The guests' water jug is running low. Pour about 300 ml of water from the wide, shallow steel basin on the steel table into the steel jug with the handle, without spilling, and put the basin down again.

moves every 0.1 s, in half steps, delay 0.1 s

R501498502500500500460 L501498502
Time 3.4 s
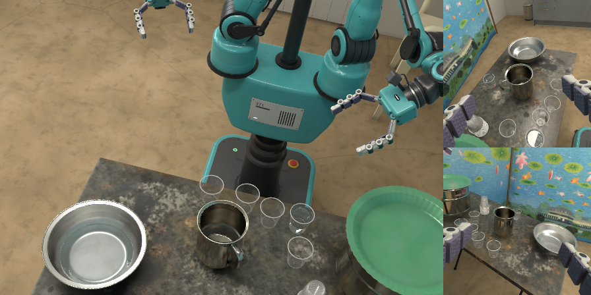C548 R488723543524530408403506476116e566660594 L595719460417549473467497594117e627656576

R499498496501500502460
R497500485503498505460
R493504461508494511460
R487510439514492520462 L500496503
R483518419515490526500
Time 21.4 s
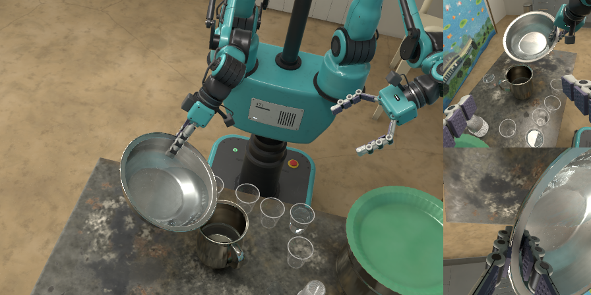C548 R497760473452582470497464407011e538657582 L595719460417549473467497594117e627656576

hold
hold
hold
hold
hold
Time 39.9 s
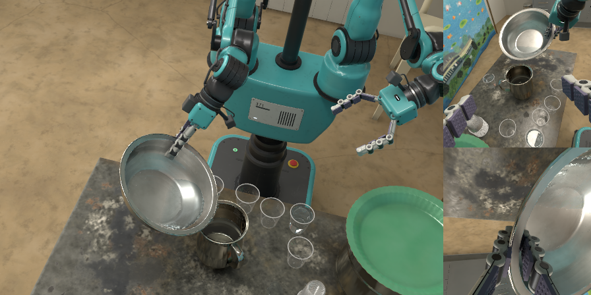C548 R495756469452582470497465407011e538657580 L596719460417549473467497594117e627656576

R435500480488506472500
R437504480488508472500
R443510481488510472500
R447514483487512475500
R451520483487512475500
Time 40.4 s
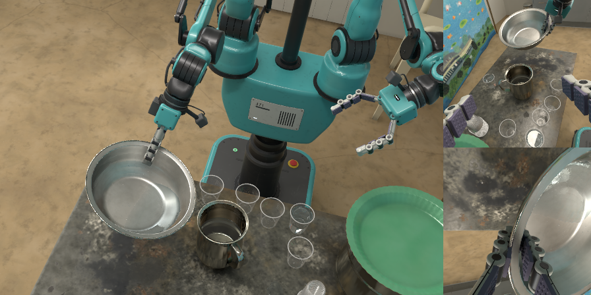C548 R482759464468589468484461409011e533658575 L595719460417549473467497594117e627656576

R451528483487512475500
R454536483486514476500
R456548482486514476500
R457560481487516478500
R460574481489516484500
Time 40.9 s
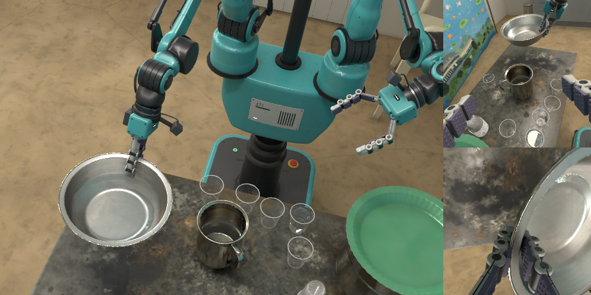C548 R472767460482591464469460414010e526662567 L595719460417549473467497594117e627656576

R463590482490518490500
R471602483492514496500
R478606486494512499500
R486606490
R488600494497504502500
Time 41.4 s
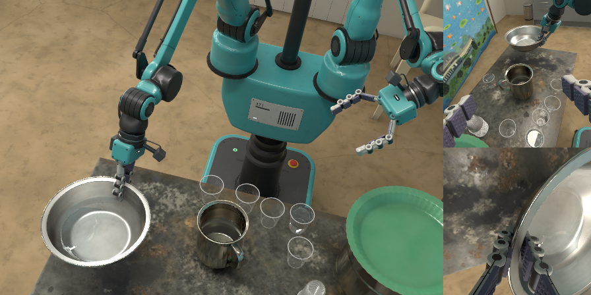C548 R465789455485591462456460419010e516670553 L595719460417549473467497594117e627656576

R493590497
R494578499
R498562501
R500548503
R501530502
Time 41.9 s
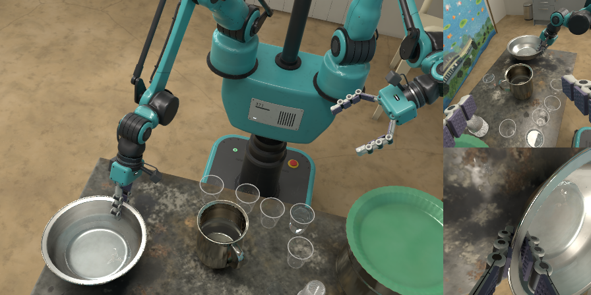C548 R463807454484591463456460420010e509681542 L595719460417549473467497594117e627656577

R501518502
hold
hold
hold
R501496502
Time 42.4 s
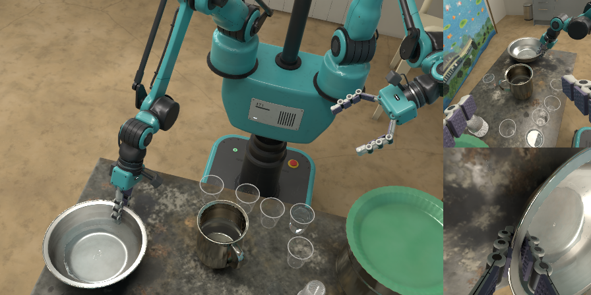C548 R463811454483591462456459420010e508684540 L595719461417549473467497594117e627655576

hold
hold
hold
hold
hold
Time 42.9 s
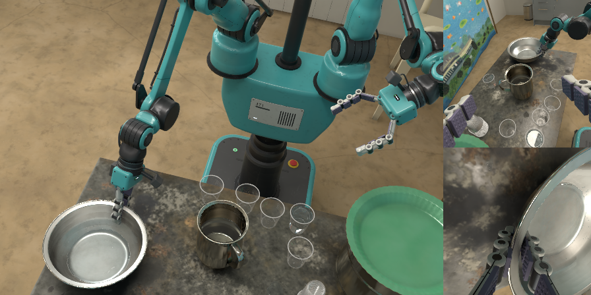C548 R463811454483591462456459420010e508684539 L595719460417549473467497594117e627656576

hold
R501498502502500499534
hold
hold
hold
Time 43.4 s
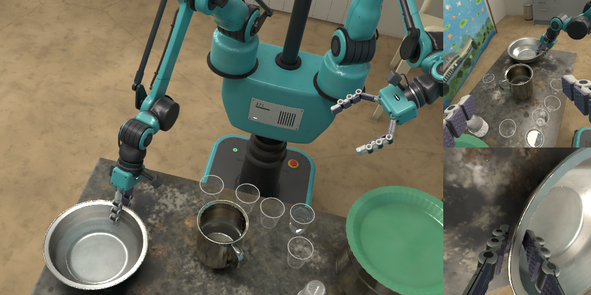C548 R463812454484591463456460420036e508684539 L595719461417549473467497594117e627655576

hold
hold
R501492502
R503480508
R506462515
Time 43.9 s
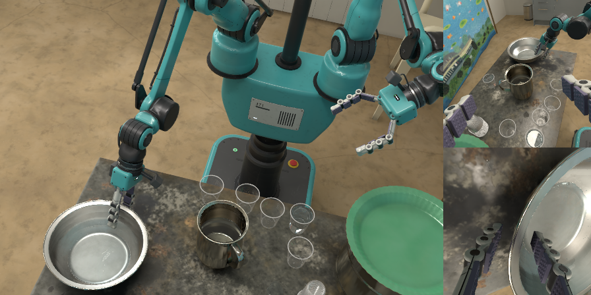C548 R463811454484591463456460420045e508684539 L595719460417549473467497594117e627656576

R512434528
R516412537
R519396545497500500500
R520394547492500503500
R518402543481500508500
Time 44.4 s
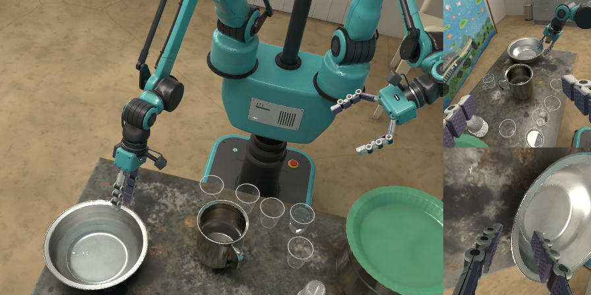C548 R466796461484591462456459420045e513674549 L595719461417549473467497594117e627655576

R517412539472500512500
R515426536466500514500
R513434532463500516500
R513442532463500516500
R514444534463500516500
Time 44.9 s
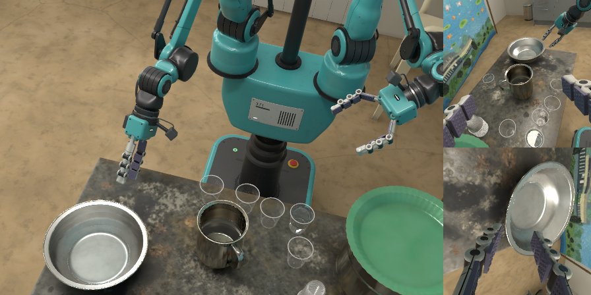C548 R469780468476580445461440430045e522663565 L595719461417549473467497594117e627656576

R516446537464500515500
R516448540468502513500
R515456536477500509500
R512466531486500505500
hold
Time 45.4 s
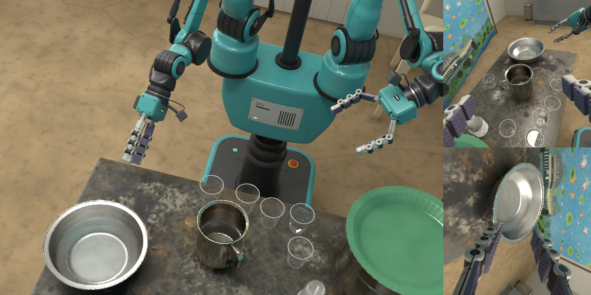C548 R472770476470563429467423445045e527659576 L595719461417549473467497594117e627656576

hold
hold
hold
hold
hold
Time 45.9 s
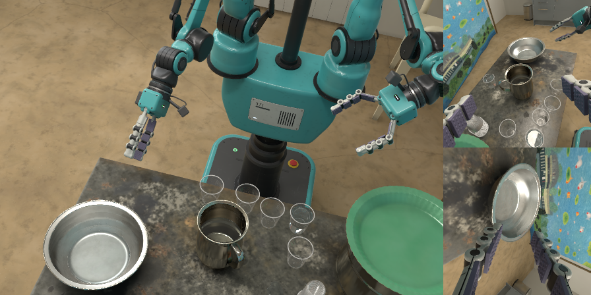C548 R473769477469562428467422447045e529658579 L595719460417549473467497594117e627656576

hold
hold
hold
hold
hold
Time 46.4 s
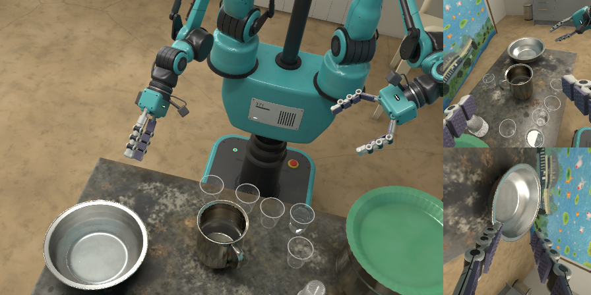C548 R473769477469562428467422447045e529658579 L595719460417549473467497594117e627656576

hold
hold
hold
hold
hold
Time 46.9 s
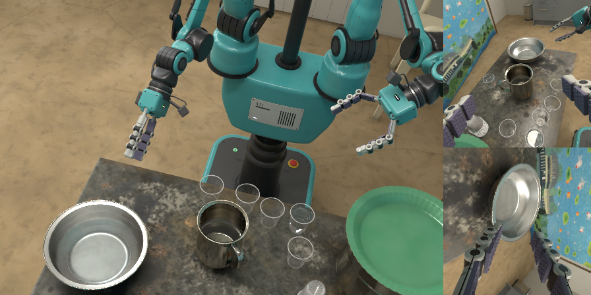C548 R473769477469562428467422447045e529658579 L595719460417549473467497594117e627656576

hold
hold
hold
hold
hold
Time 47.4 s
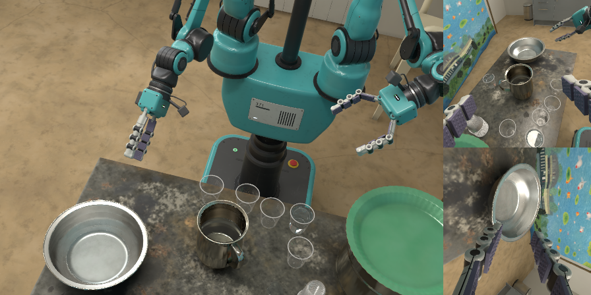C548 R473769477469562428467422447045e529658579 L595719460417549473467497594117e627656576

hold
hold
hold
hold
hold
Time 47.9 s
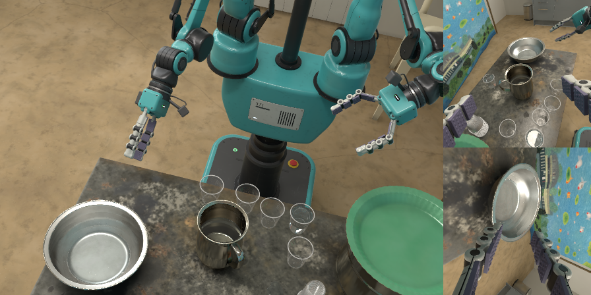C548 R473769477469562428467422447045e529658579 L595719460417549473467497594117e627656576

hold
hold
hold
hold
hold
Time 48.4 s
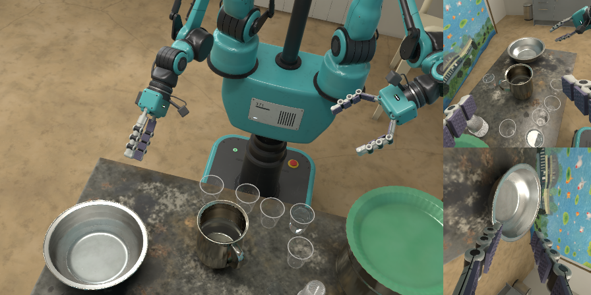C548 R473769477469562428467422447045e529658579 L595719460417549473467497594117e627656576

hold
hold
hold
hold
hold
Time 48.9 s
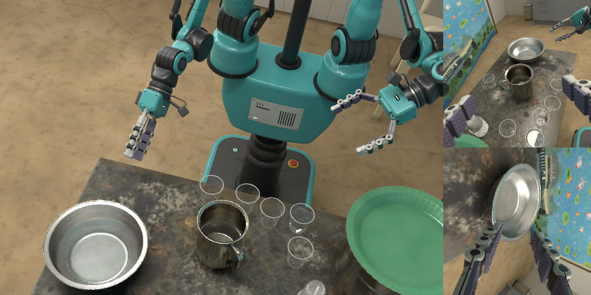C548 R473769477469562428467422447045e529658579 L595719460417549473467497594117e627656576

hold
hold
hold
hold
hold
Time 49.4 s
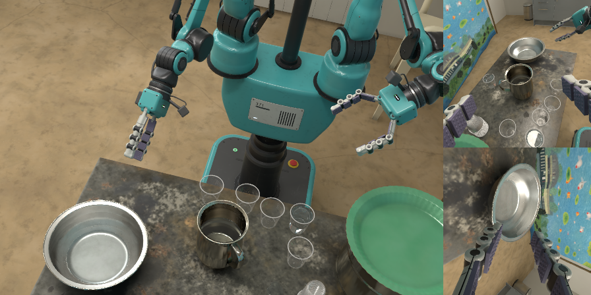C548 R473769477469562428467422447045e529658579 L595719460417549473467497594117e627656576

hold
hold
hold
hold
hold
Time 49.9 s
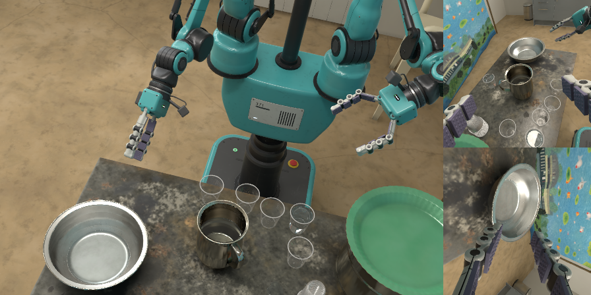C548 R473769477469562428467422447045e529658579 L595719460417549473467497594117e627656576

hold
hold
hold
hold
hold
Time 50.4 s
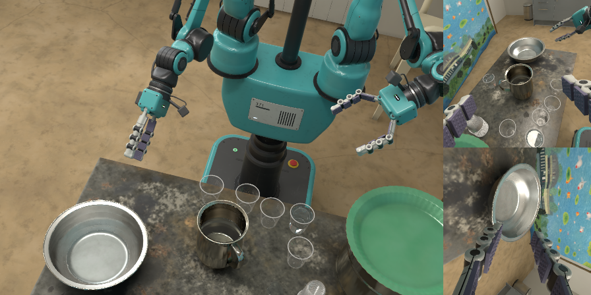C548 R473769477469562428467422447045e529658579 L595719460417549473467497594117e627656576

hold
hold
hold
hold
hold
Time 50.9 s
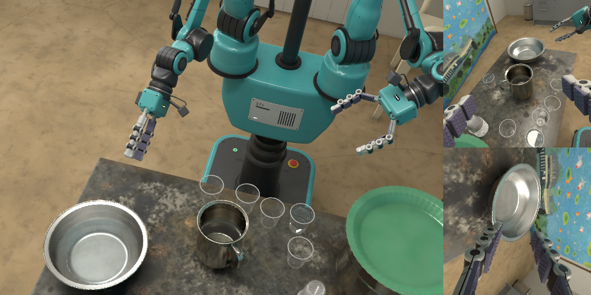C548 R473769477469562428467422447045e529658579 L595719460417549473467497594117e627656576

done
